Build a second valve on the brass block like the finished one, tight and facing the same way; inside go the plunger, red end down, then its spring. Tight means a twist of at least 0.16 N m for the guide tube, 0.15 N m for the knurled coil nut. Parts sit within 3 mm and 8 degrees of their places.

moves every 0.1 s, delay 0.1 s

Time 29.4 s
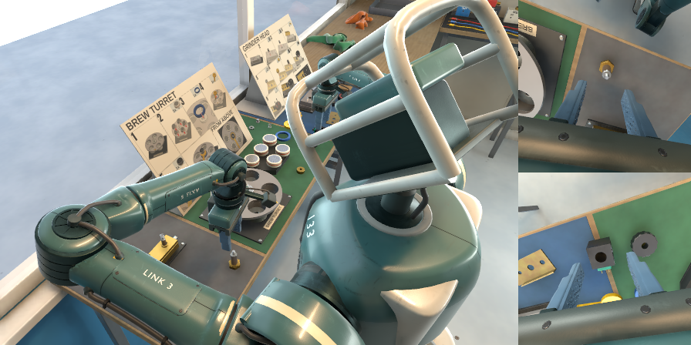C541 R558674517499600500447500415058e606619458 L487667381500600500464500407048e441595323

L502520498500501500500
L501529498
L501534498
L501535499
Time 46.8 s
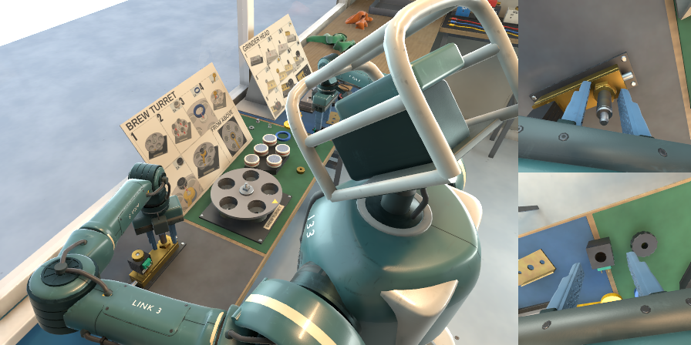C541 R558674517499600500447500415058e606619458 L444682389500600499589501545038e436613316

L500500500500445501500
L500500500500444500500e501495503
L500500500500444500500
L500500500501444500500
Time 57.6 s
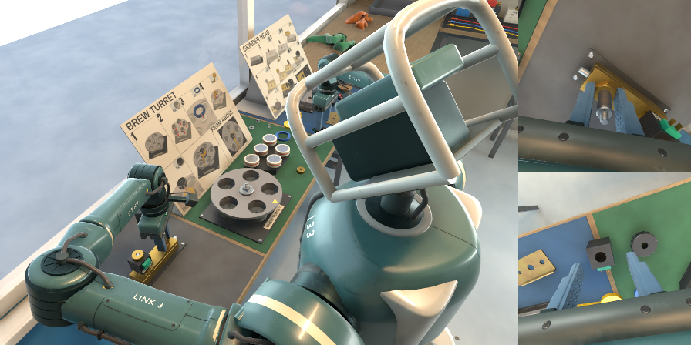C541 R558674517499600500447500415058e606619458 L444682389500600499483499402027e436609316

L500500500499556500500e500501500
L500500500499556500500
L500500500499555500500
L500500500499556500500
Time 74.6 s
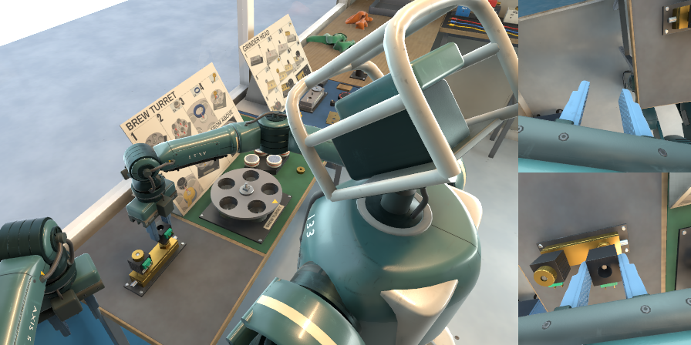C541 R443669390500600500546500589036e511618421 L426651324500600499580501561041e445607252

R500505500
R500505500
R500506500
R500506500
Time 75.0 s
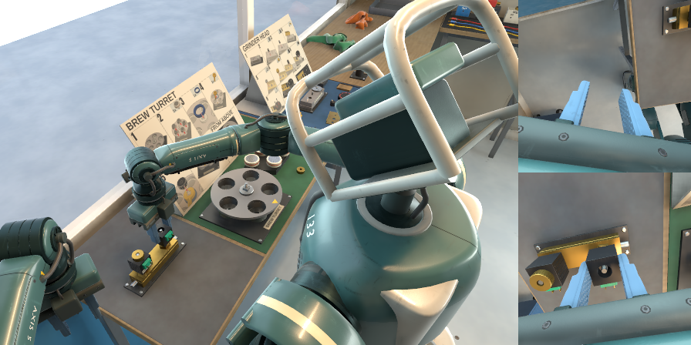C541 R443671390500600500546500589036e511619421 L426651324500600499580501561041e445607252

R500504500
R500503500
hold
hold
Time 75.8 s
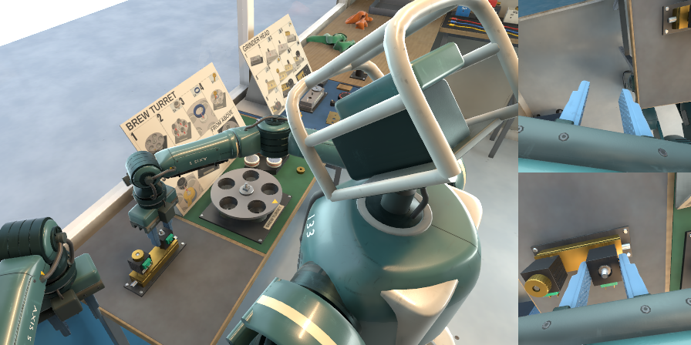C541 R443673390500600500546500589042e511621420 L426651324500600499580501561041e445607252

hold
R500494501
R500481500
R501467501
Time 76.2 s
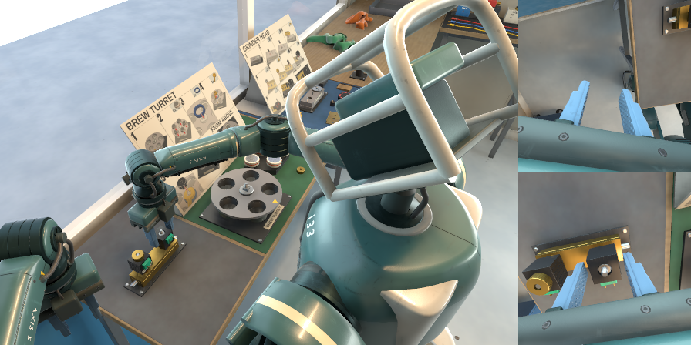C541 R443672390500600500546500589049e511620420 L426651324500600499580501561041e445607252

R502455503
R511456511
R524469522
R536487531500500500500
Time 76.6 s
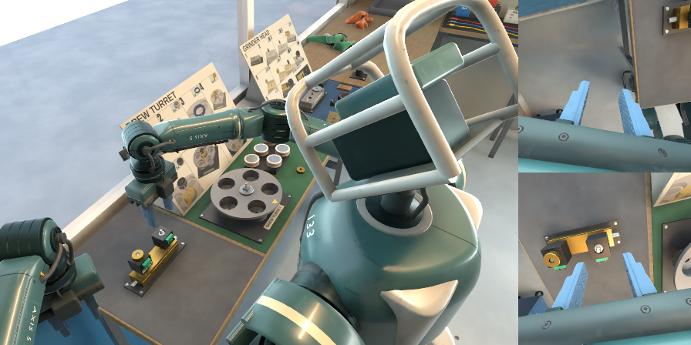C541 R446655393500600500546500589049e513612423 L426651324500600499580501561041e445607252

R540499535
R542507535
R542510536 L500500500
R543511537
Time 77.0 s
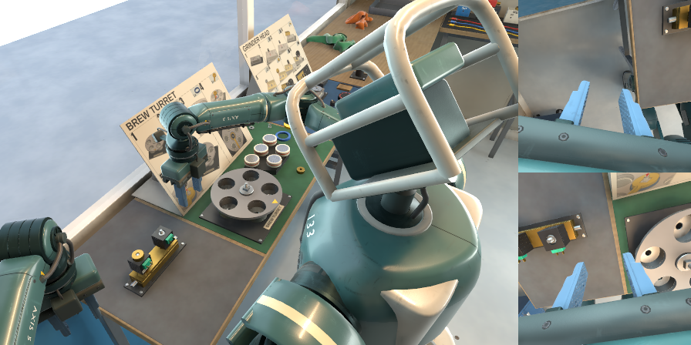C541 R463654407499600500546500589049e526612440 L426651324500600499580501561041e445607252

R542510536
R542510536500499499500
R543510536
R542510536500499500503
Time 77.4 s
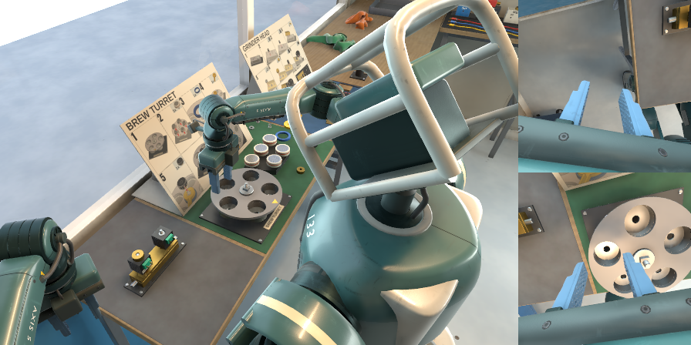C541 R481658422499600500545500589049e545615454 L426651324500600499580501561041e445607252

R542510536
R542510536500500499496
R542509536
R542509536
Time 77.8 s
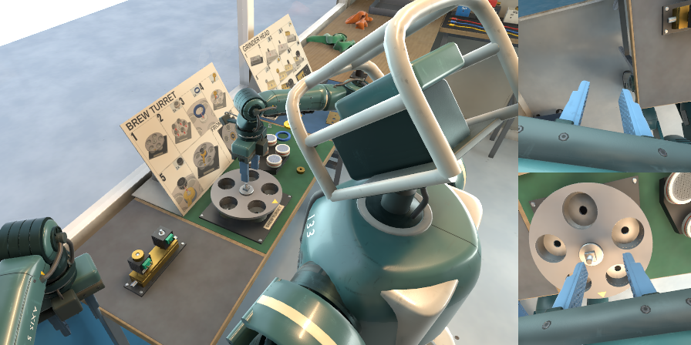C541 R498662437499600500545500589048e566618461 L426651324500600499580501561041e445607252

R542509536
R542509536
R541509536
R541509536500499500503
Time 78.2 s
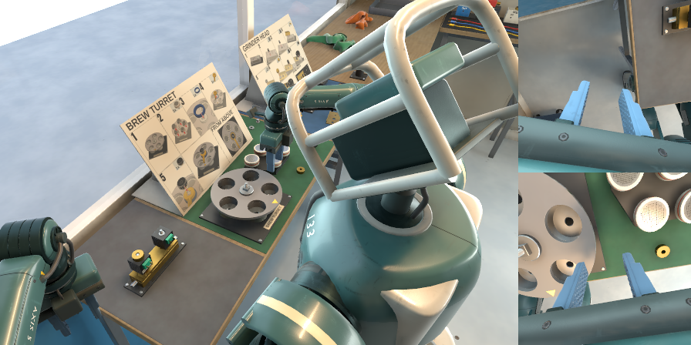C541 R516666452499600500545500589048e588619462 L426651324500600499580501561041e445607252

R542509536
R538514532500500500496
R530523526
R519527516500500499500
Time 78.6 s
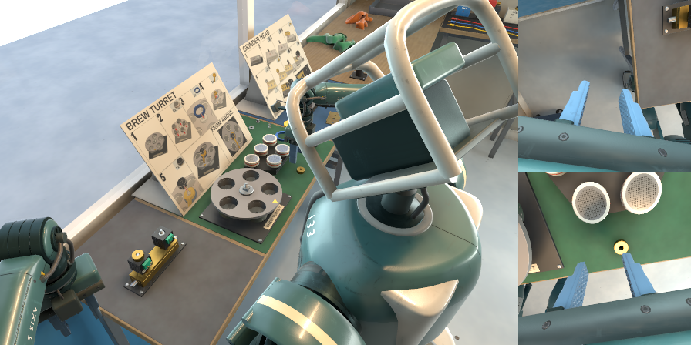C541 R532671466499600500544501590046e606619458 L426651324500600499580501561041e445607252

R509524507
R502517502
R500508500
hold
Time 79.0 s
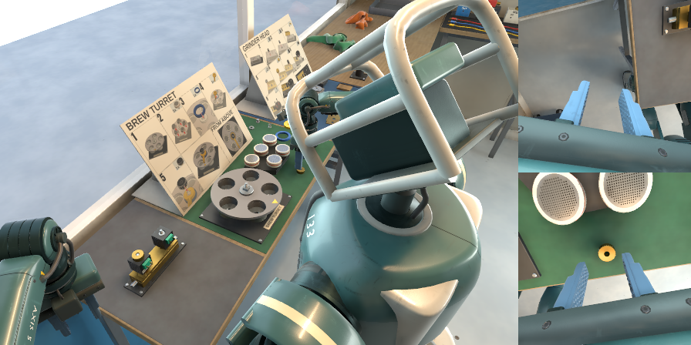C541 R536680469500600500544500590046e610620456 L426651324500600499580501561041e445607252

hold
R500500500
R500502500
R500509502
R501517503
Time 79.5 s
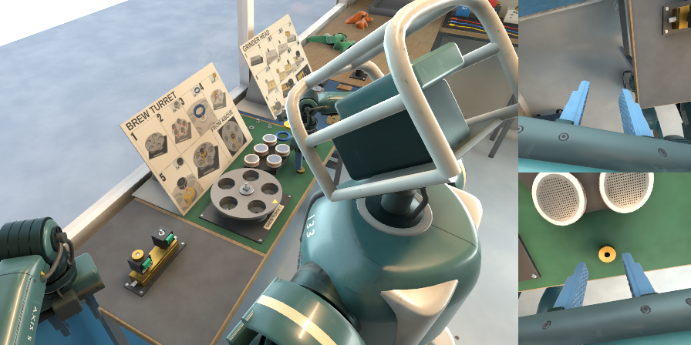C541 R536681469500600500544500590046e610620456 L426651324500600499580501561041e445607252

R501520502
R501518501
R500510501
hold
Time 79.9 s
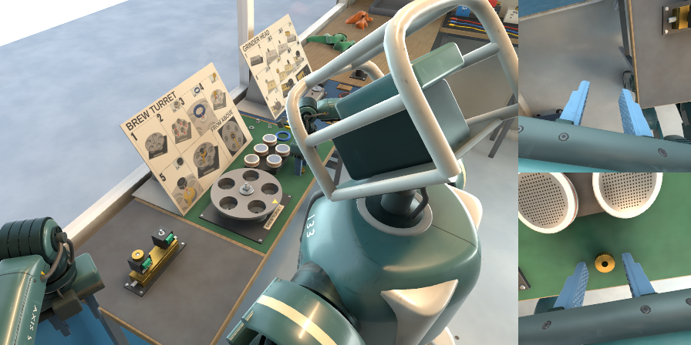C541 R536688470500600500544500590046e609622456 L426651324500600499580501561041e445607252

hold
R500500499500500500473
hold
hold
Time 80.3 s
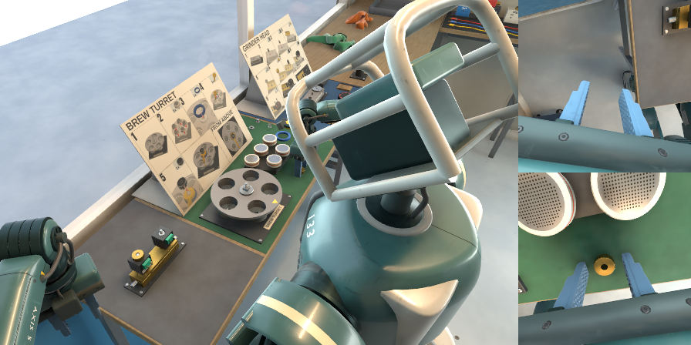C541 R536689470500600500544500590043e609622456 L426651324500600499580501561041e445607252

hold
hold
hold
R500500500500500500494
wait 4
R500488500
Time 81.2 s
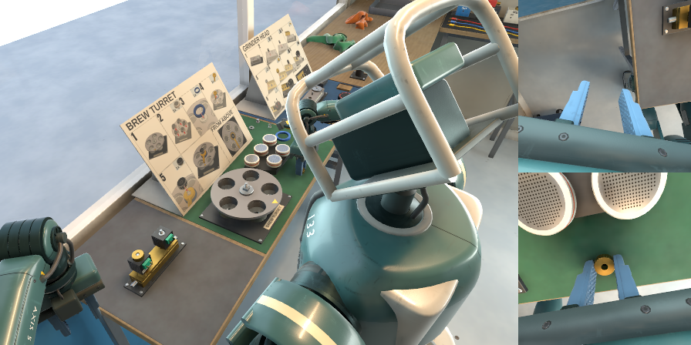C541 R536689470500600500544500590024e609622456 L426651324500600499580501561041e445607252

R500474500
R499459501
R499451500
R493449494500500500500
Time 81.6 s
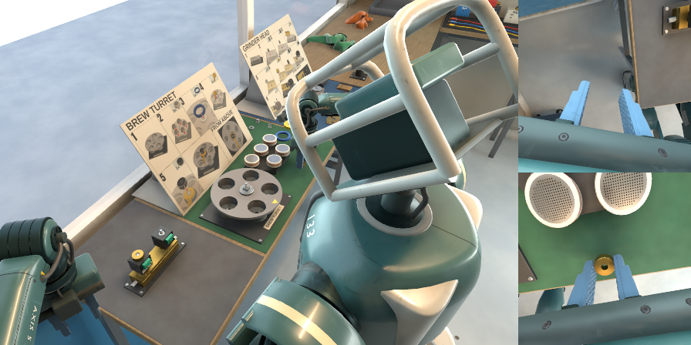C541 R536679470500600500544500590024e610620456 L426651324500600499580501561041e445607252

R485454487e486490506 Le500500501
R473470477
R464486469
R459498464
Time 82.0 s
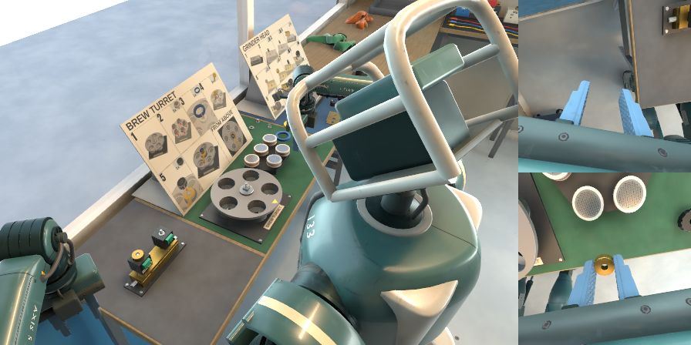C541 R530661465499600500544500590024e604617458 L426651324500600499580501561041e445607252

R458501463
R459502464500499501500
R458502464
R458501464
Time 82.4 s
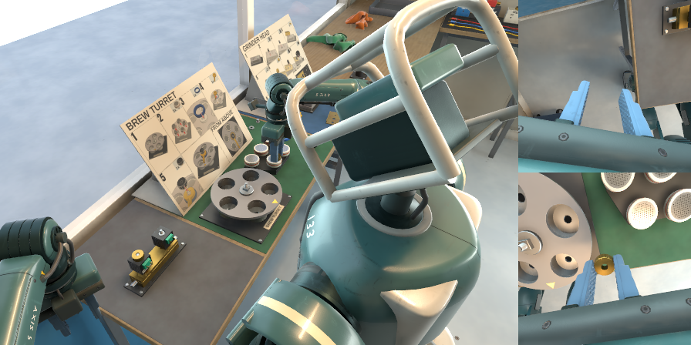C541 R513660450500600500544500590024e586618462 L426651324500600499580501561041e445607252

R458501463e449500496
R459501464e451497493
R459502464
R459502464
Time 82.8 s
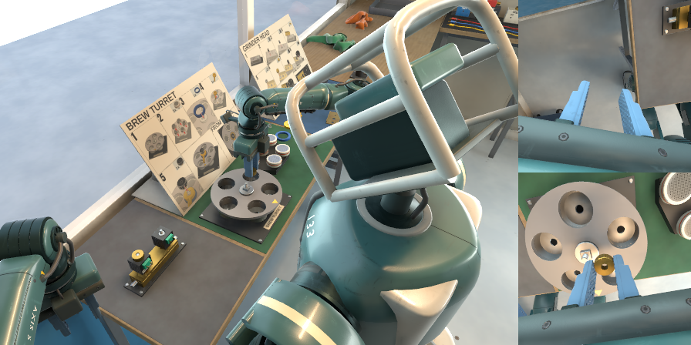C541 R495661435499600500543500590024e565618461 L426651324500600499580501561041e445607252

R459501464
R459501464
R459501464500499501500
R458501464
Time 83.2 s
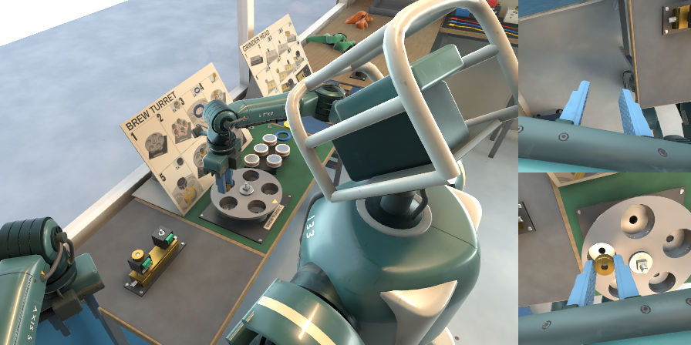C541 R478662419500600500543500590024e544618453 L426651324500600499580501561041e445607252

R458501464
R459502464
R459502464
R461501466
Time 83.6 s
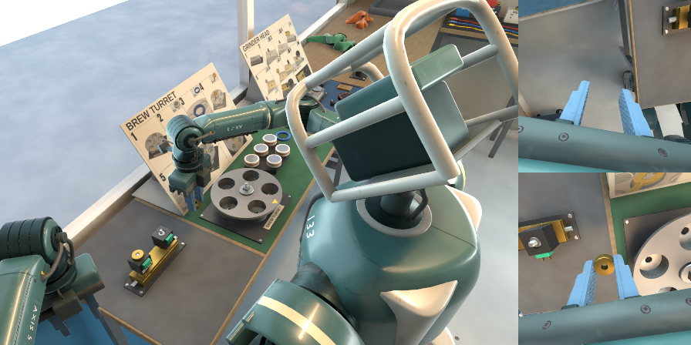C541 R460662404499600500543500590024e526617440 L426651324500600499580501561041e445607252

R464501470500499500500
R472501477
R481500484
R490500492
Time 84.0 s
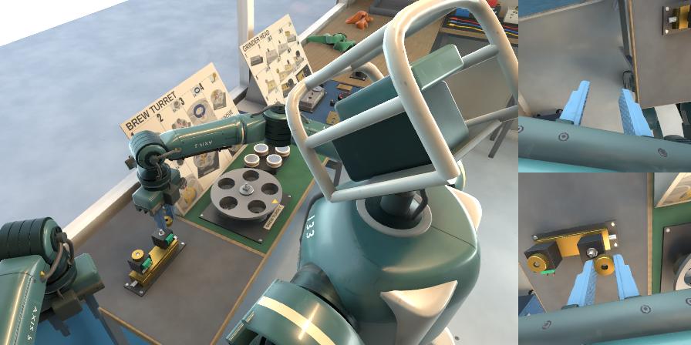C541 R446663392500600500542500591024e513616424 L426651324500600499580501561041e445607252

hold
hold
hold
hold
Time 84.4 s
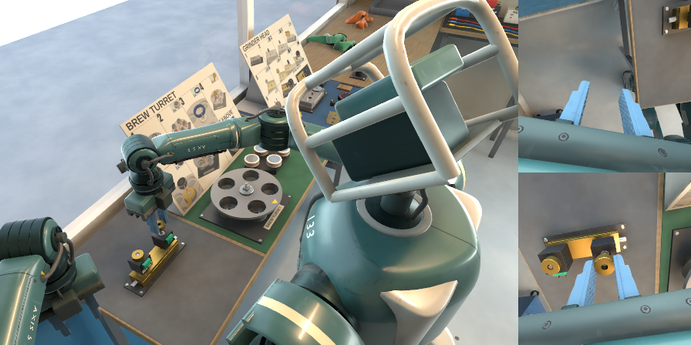C541 R443663390499600500542500591024e511616421 L426651324500600499580501561041e445607252

hold
R500501500
R500503500
R500504500
R500504500500500501500
R500505501
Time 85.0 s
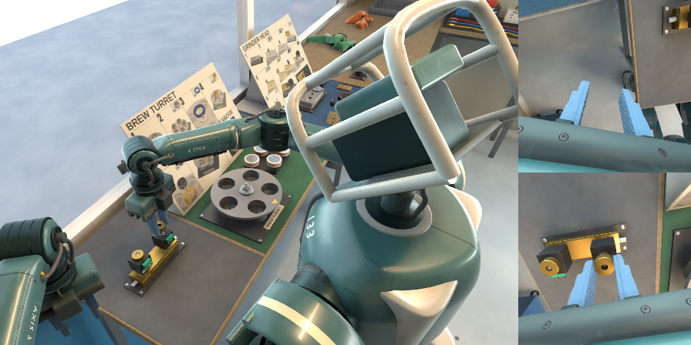C541 R443664390500600500542500591024e511616421 L426651324500600499580501561041e445607252

R500505501
R500505500
R500505499
R500505500
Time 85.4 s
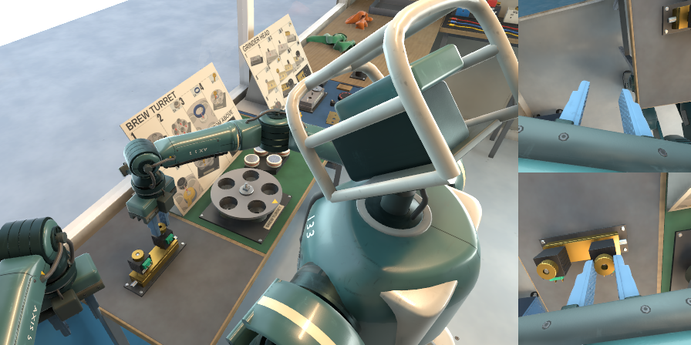C541 R443666390499600500542501591024e512617421 L426651324500600499580501561041e445607252

R500504500
R500500500
hold
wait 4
R500500500500522500490
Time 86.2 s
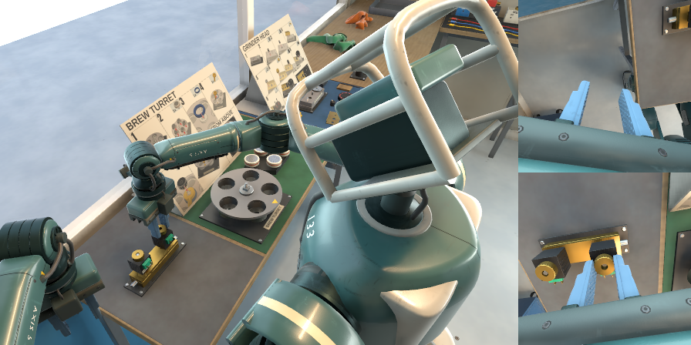C541 R443667390499600500542501591024e512618421 L426651324500600499580501561041e445607252

R500500500499545500500
R500500500499556500500
R500500500499556500500
R500500500499556500500
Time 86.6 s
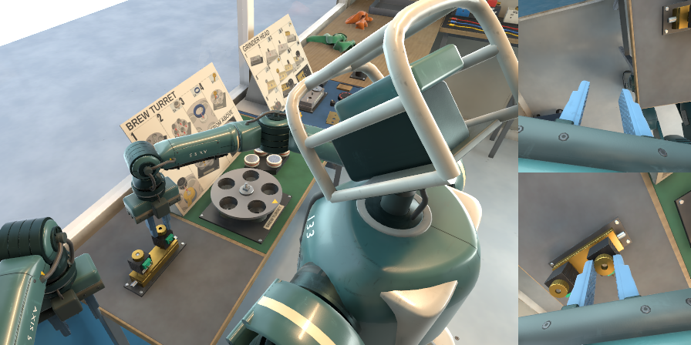C541 R443667390499600500581501559024e512618421 L426651324500600499580501561041e445607252

R500500500499557500500
R500500500499557501500
R500500500499557501500
R500500501499556501500
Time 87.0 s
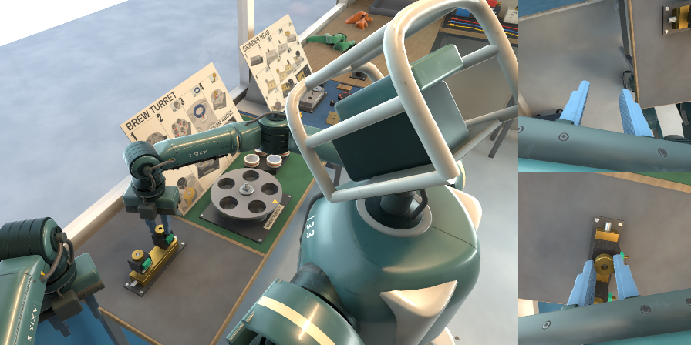C541 R443667390499600500598501481024e512618421 L426651324500600499580501561041e445607252

R500500501499556500500
R501500501500557500500
R501500500500557500500
R501500500500557500500e500506499
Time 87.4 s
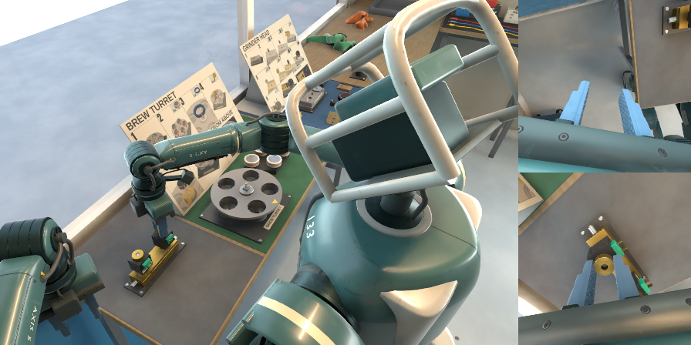C541 R443667390498600500554501416024e512619421 L426651324500600499580501561041e445607252

R501500500500557500500
R501500500499556500500
R501500500499556500500
R501500500499556500500
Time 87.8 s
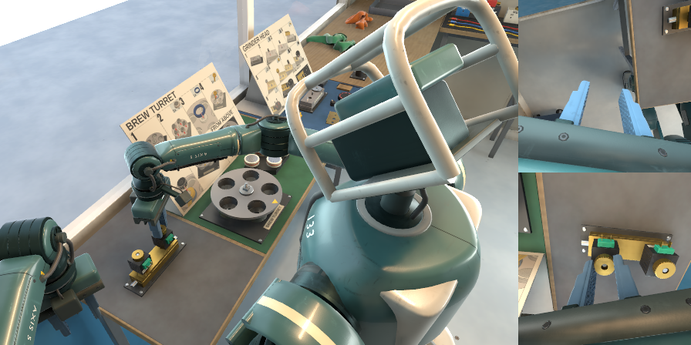C541 R443667390498600501475500403024e512621421 L426651324500600499580501561041e445607252

R501500500499556500500
R501500500499557500500
R501500500499557500500
R501500500499557500500
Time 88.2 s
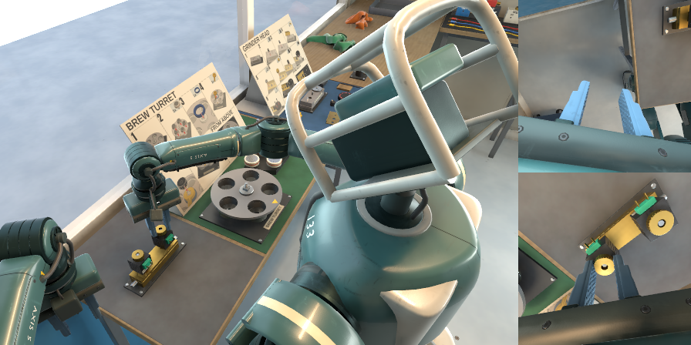C541 R443667390498600501412499452024e512622421 L426651324500600499580501561041e445607252

R501500500499557500500
R500500500499557500500
R500500500499552501500
R500500500499534501500
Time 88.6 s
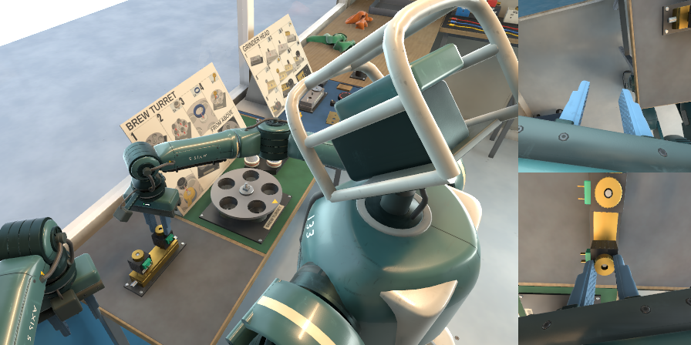C541 R443667390499600501405499531024e511623420 L426651324500600499580501561041e445607252

hold
R500500500500502500500
hold
hold
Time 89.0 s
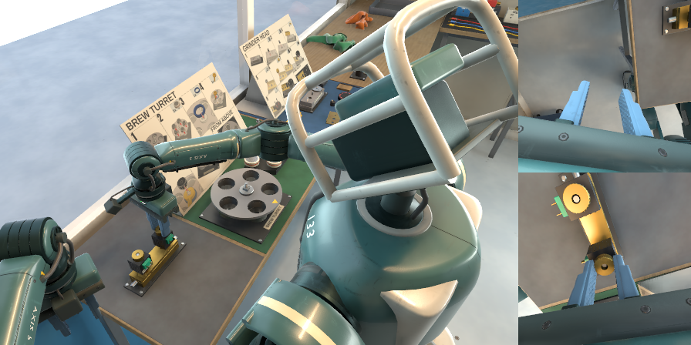C541 R443667390499600500419499558024e511623420 L426651324500600499580501561041e445607252

R500500500500500500514
R500500500500500500509
hold
hold
R500500500500497500500
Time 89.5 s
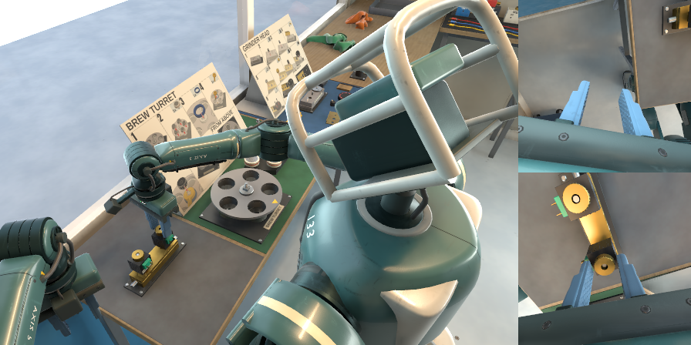C541 R443667390499600500419499558033e511623420 L426651324500600499580501561041e445607252

R500500500500478500500
R500500500501458500500
R500500500501448500500
R500500500501446500500
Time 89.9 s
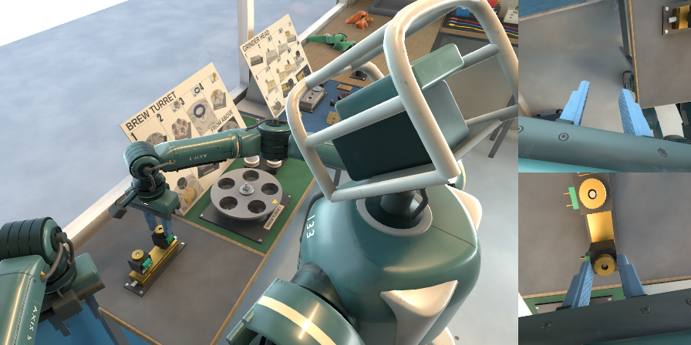C541 R443667390499600500405499531033e511623420 L426651324500600499580501561041e445607252

R500499500500446500500
R500500500500446500500
R500500500500446500500
R500500500501446500500e501500501
